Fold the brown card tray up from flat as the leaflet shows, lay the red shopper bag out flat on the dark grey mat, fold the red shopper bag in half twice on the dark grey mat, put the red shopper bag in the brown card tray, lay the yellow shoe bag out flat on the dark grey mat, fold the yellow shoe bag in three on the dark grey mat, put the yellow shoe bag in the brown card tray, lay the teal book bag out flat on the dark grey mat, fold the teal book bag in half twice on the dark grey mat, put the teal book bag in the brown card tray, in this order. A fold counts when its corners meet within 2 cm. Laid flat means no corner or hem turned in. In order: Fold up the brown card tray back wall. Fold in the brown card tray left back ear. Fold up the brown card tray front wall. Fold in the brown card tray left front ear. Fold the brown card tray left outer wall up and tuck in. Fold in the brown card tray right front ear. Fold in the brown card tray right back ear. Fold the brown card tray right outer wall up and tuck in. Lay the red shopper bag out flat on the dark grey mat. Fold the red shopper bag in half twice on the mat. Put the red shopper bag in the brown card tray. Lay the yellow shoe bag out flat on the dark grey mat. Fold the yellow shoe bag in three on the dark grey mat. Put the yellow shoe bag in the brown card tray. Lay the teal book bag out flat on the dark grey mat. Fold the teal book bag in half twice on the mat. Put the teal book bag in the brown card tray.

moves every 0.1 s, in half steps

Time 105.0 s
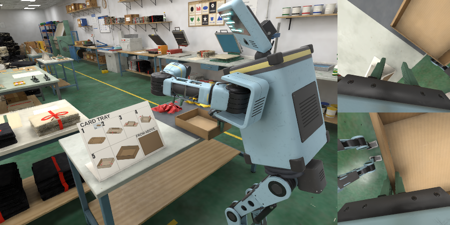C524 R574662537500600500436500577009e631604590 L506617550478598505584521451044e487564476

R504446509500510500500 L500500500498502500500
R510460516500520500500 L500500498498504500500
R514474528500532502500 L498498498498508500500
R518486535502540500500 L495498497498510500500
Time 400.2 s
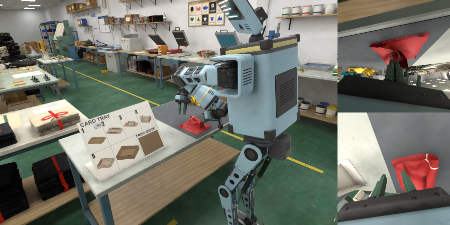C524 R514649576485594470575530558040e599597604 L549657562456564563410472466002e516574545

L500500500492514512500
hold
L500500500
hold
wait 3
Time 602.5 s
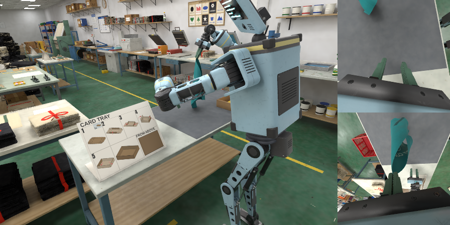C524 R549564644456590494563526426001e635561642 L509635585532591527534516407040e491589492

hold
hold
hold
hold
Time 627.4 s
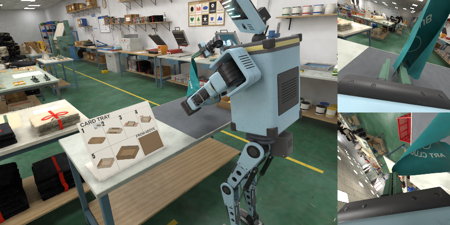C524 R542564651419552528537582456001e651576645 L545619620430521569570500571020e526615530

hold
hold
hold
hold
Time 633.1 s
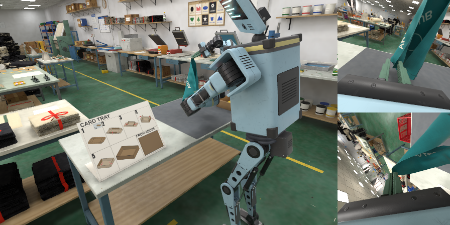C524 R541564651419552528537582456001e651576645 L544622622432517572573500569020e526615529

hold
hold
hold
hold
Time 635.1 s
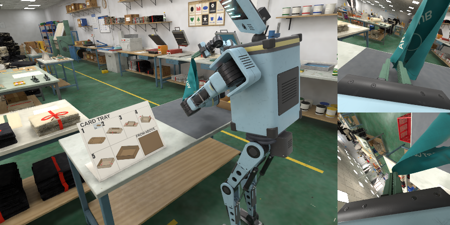C524 R541564651419552528537582456001e651576645 L544622622432517572573500569020e526615529

hold
hold
hold
hold
L498500502507514505500e477492488
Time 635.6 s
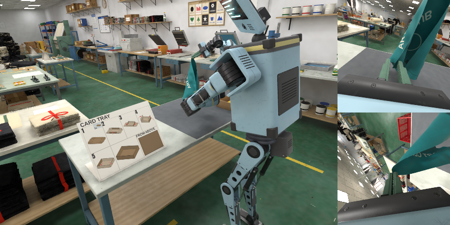C524 R541564651419552528537582456001e651576645 L544622622432517572573500569020e526615529

L498500502512526508500
L496500501514530509500
L496498503514530509500
L496500503516530509500
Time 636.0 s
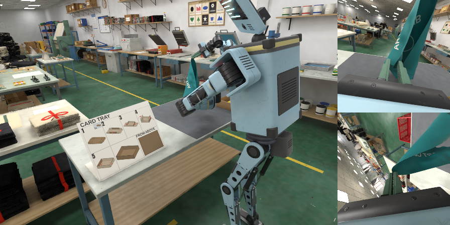C524 R541564651419552528537582456001e651576645 L543622623448505585585499552020e517613522

L499500504516530509500e463480471
L501500504516530509500
L499498506518530507500
L499502504517530505500
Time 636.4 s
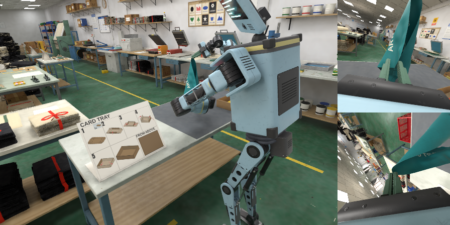C524 R541564651419552528537582456001e651576645 L543622624469491594595499532020e510609516

L499500504517528505500
L498500502509518504500
hold
hold
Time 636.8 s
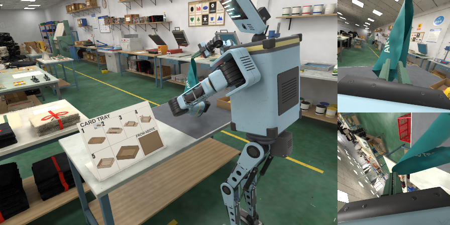C524 R541564651419552528537582456001e651576645 L543622624482483597598500518020e507608513

hold
hold
hold
hold
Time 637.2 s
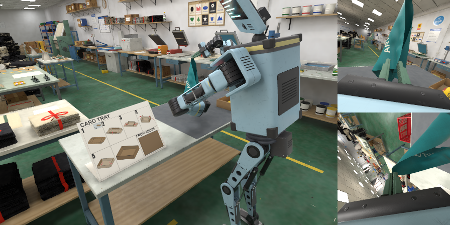C524 R541564651419552528537582456001e651576645 L543622624482483597598500518020e507608513

hold
hold
hold
hold
L502500500500500500492
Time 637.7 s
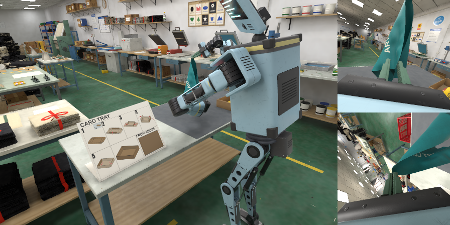C524 R541564651419552528537582456001e651576645 L543622624482483597598500518020e507608513

L504502501e499496506
L505502503500500500482
L507502503
L509502502
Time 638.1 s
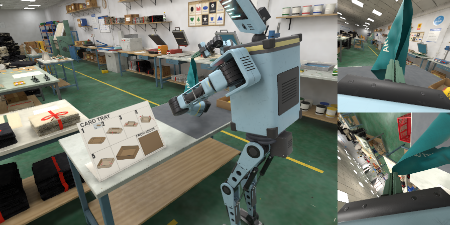C524 R541564651419552528537582456001e651576645 L544622625482483597598500518002e508608514

hold
L502500502
hold
hold
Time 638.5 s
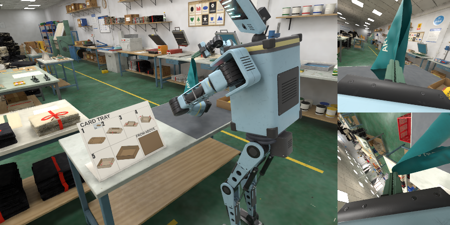C524 R541564651419552528537582456001e651576645 L545622625482483597598500518002e508608515

hold
hold
hold
hold
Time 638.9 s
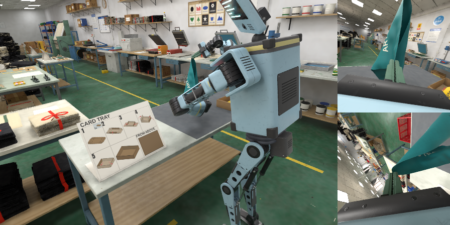C524 R541564651419552528537582456001e651576645 L545622625482483597598500518002e508608515

hold
hold
hold
hold
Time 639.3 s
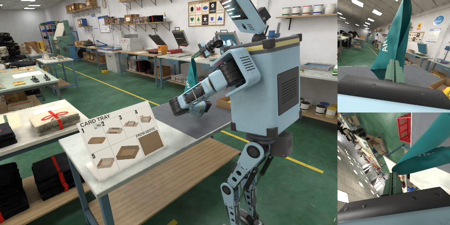C524 R541564651419552528537582456001e651576645 L545622625482483597598500518002e508608515

hold
hold
hold
hold
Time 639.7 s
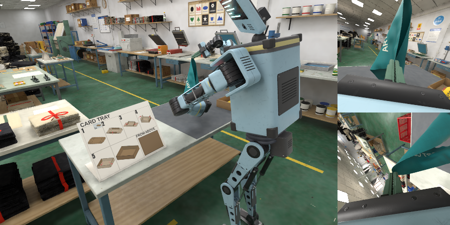C524 R541564651419552528537582456001e651576645 L545622625482483597598500518002e508608515

hold
hold
hold
hold
R497502507493498495500 L471480496488510509500
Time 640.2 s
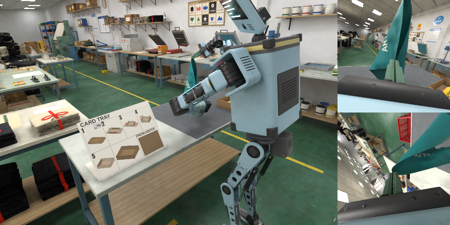C524 R541564651419552528537582456001e651576645 L545622625482483597598500518002e508608515

R493506514484498493500 L443458491473522520500
R489504515482496492500 L430450488468526523500e419384456
R491508514481496490500 L430454488468526521500e432378459
R493506516482496492500 L432450490468526521500e447376462
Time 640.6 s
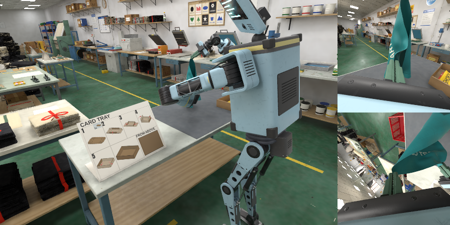C524 R540565654422560519544573447001e648574645 L531613623500503600598517499002e493586506

R493508518482496492500 L433450491468524523500e461374469
R491508516482498492500 L434450495468524523500e476368483
R490512519481498490500 L431450500468526523500e491364494
R490516520483496489500 L433448504468526521500
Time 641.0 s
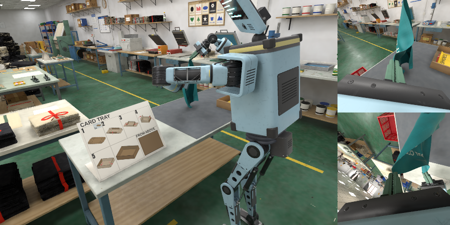C524 R538567658426567508550561439001e643571644 L517602622516528595592531476002e487558502

R490518520484496491500 L434448508468524521500
R490522520482498492500 L437448513468524523500
R490522522482498492500 L438446517468524523500
R489522525481496490500 L437444519468522523500
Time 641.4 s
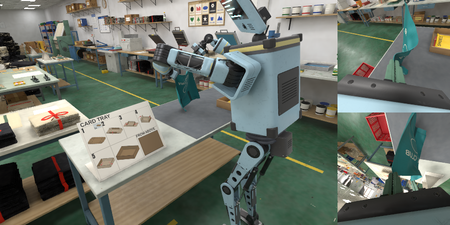C524 R536572662431572496555549433001e638569642 L502590625525552581579537451002e492535508

R489524525483496489500 L439448519468522521500
R488522521484498493500 L444450518472522520500e532484565
R490520519486498493500 L450456516475520517500e530504565
R493514514491498494500 L462468512480514514500e527508562
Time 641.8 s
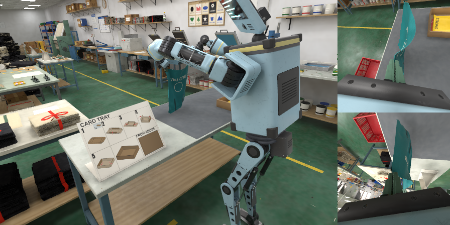C524 R533577667436576485560537429001e630565640 L490579629528572564564535432002e500531521

R497506505495500497500 L481480506489508508500e519504535
L496496501
hold
hold
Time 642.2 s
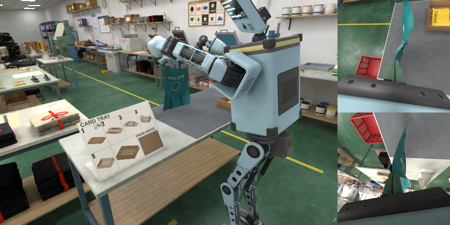C524 R533577668437576483561534428001e628564639 L488576629527576559561535428002e502531526

hold
R500498502
hold
hold
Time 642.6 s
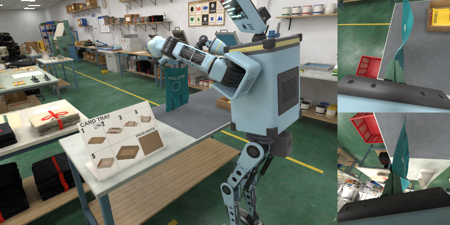C524 R533577668437576484560535428001e628564639 L488576630527576559561535428002e502531526

hold
hold
hold
hold
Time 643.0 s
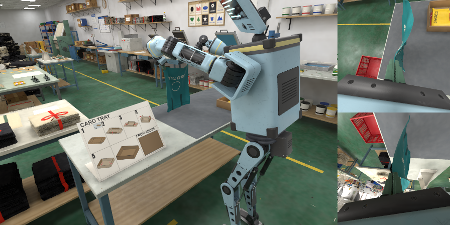C524 R533577668437576484560535428001e628564639 L488576630527576559561535428002e502531526

hold
hold
hold
hold
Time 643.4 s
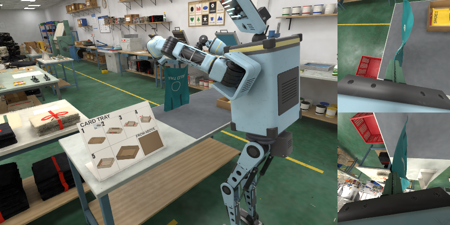C524 R533577668437576484560535428001e628564639 L488576630527576559561535428002e502531526

hold
hold
hold
hold
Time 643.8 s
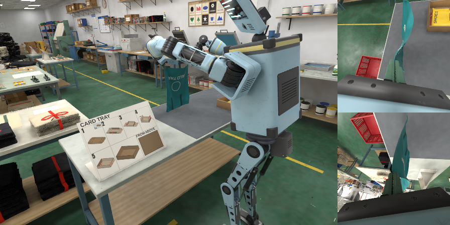C524 R533577668437576484560535428001e628564639 L488576630527576559561535428002e502531526

hold
hold
hold
hold
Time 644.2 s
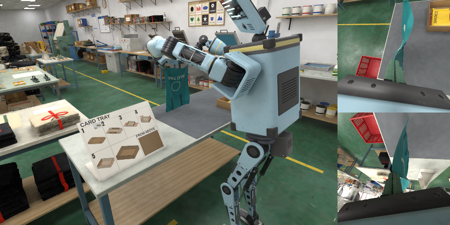C524 R533577668437576484560535428001e628564639 L488576630527576559561535428002e502531526

hold
hold
hold
hold
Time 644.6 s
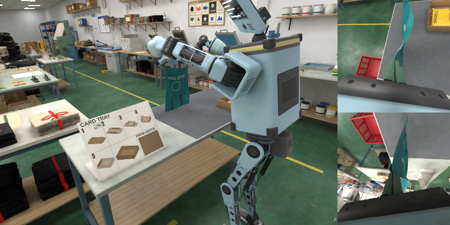C524 R533577668437576484560535428001e628564639 L488576630527576559561535428002e502531526

hold
hold
hold
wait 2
R502500502 L498500498
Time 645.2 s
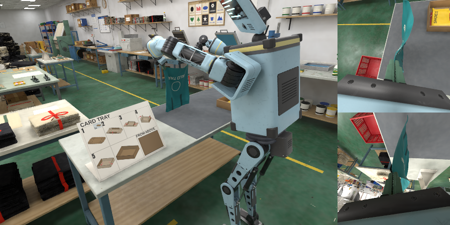C524 R533577668437576484560535428001e628564639 L488576630527576559561535428002e502531526

R505500505 L493500495
R508500507 L491500494
R508500507 L492500491
R508500507 L492500491
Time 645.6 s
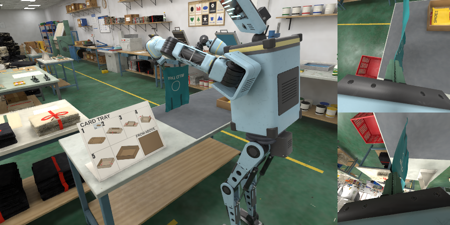C524 R534577669437576484560535428001e629564639 L486576628527576559561535428002e501531525

R509500506 L492498493
R510500508 L492500493
R510500508 L492500493
R500500498 L500500502
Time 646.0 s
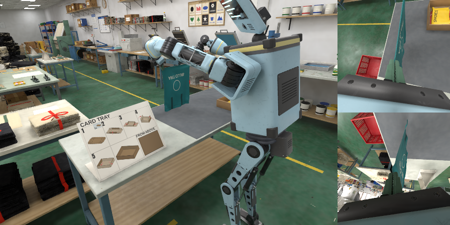C524 R536577671437576483561535428001e630564640 L485576627527576559561535428002e501531524

hold
R498500500 L500500500
R500500502
hold
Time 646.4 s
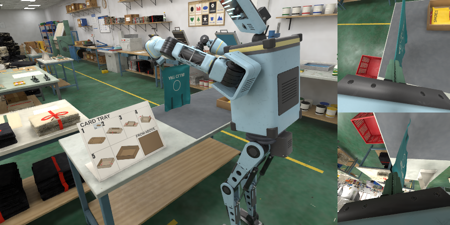C524 R535577670437576484560535428001e630564640 L485576627527576559561535428002e501531524

hold
hold
hold
hold
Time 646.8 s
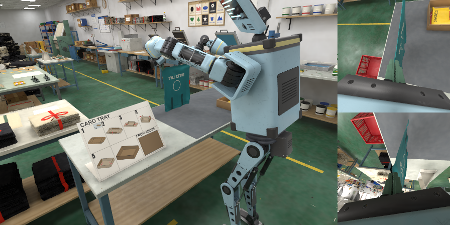C524 R535577670437576484560535428001e630564640 L485576627527576559561535428002e501531524

hold
hold
hold
hold
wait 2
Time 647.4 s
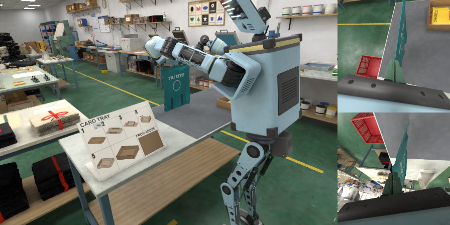C524 R535577670437576484560535428001e630564640 L485576627527576559561535428002e501531524

R516532478496498499500 L518534480497502496500e482508473
R534566456493496495500 L539568459494502493500e469514451
R542584448493496495500 L545582450494502493500
R540572449493496497500 L545568452497504495500
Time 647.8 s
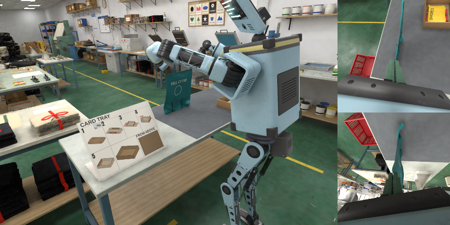C524 R540587664439577480562531428001e639575642 L490586622530576557561531427002e496533516

R542580446491494496500 L547578451494504493500
R540578447493494495500 L544578454492504493500
R540574449497496496500 L543574452
R542574448501494496500 L544574448496504501500e483520467
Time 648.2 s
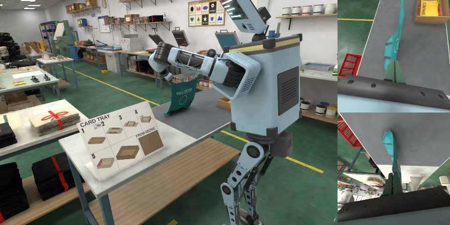C524 R550606652442577475565526429001e651588641 L501605610534577553560525424002e492537509

R544572446505494495500 L546570446497504507500e485520466
R545570444509494496500 L548570445496504509500e487522468
R546566446512494498500 L546566446496504511500e488520472
R548572445511494496500 L545570444496504511500e489522478
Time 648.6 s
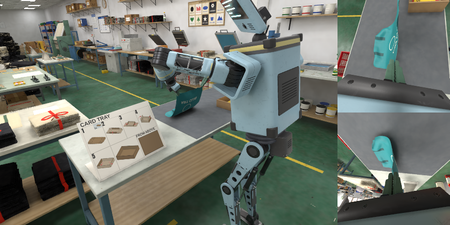C524 R560621640445580478569529434001e664597639 L511620598531580551557527422002e489541502

R548572445511492496500 L547570443496504511500e493518485
R546562447513492495500 L546562447497504513500e497510495
R548566445514492489500 L546566446491506516500e496518503
R547566443516492487500 L548564445489506517500e494534501
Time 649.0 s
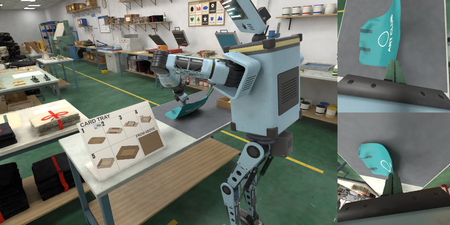C524 R571636627450585483574532441001e674602635 L522636586525585546551529419002e488545500

R548562445515492485500 L546560446487504517500e492554493
R551564442517492482500 L547564443486504519500e492576491
R551564440516490480500 L547564443484506520500e497584495
R549564443516488478500 L547560443481506518500e502584502
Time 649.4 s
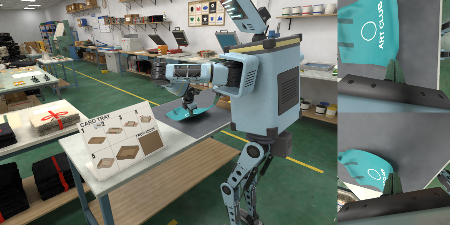C524 R581650614462592492581529450001e679606632 L533650573514592536544526414002e486560499

R544556448513488475500 L544554448479508515500e506574511
R540548455509490474500 L539548453476508513500e510566518
R536542458507490474500 L536542458474508512500e515560523
R535540460506488472500 L535540460473508510500e519558525
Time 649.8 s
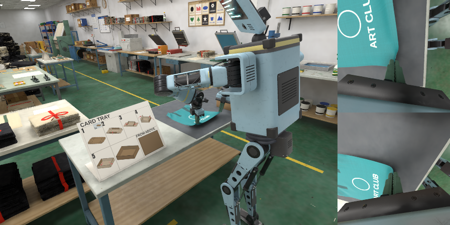C524 R589660605478597496589519458001e675610629 L541659564507598521538517409002e489575503

R535540460506488468500 L536540458471508510500e523556530
R533536462504490471510 L533536461471508510510
R522524477504494481508 L521522475481506506507
R509508492 L508508490
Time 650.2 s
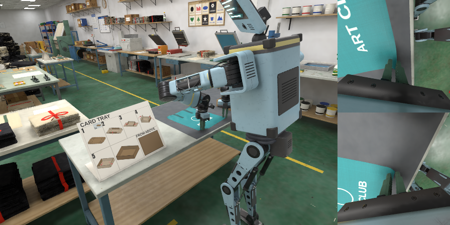C524 R597669596500600500594500466009e669614627 L548668555500600500532500405007e493584509

hold
R500500500500500500505 L500500500500500500506
hold
R502500500 L500500498
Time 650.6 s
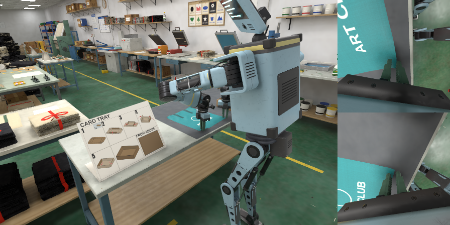C524 R597669596500600500594500466014e668614627 L548668555500600500532500405014e493584510

R514500497 L503500487
R527500494 L506500472
R531504492 L506504468e496514472
R527504494498500500516 L506506470500500500517e499524465
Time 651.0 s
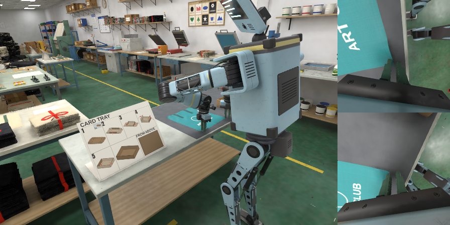C524 R602669595500600500594500466014e673614627 L549668550500600500532500405014e493586506

R518480496 L505482483e495508477
R506450499500500500530 L501450496500500500526e490480490
R500434500 L498434500e487466497
R500436500 L498434500e487464499
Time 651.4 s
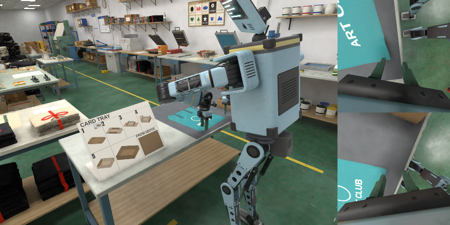C524 R604660595500600500594500466045e674611629 L549659548500600500531500405044e491583503

R500460500 L500460500
L500484500
R500500500 L500500500
R500500500
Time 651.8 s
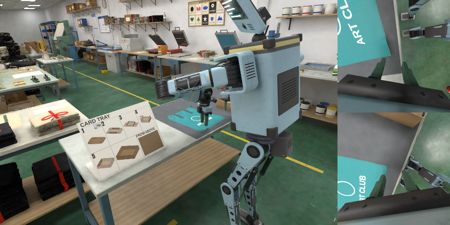C524 R604655595500600499594500466045e673610630 L549654548500600500532500405044e490581503

hold
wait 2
R498500498
hold
hold
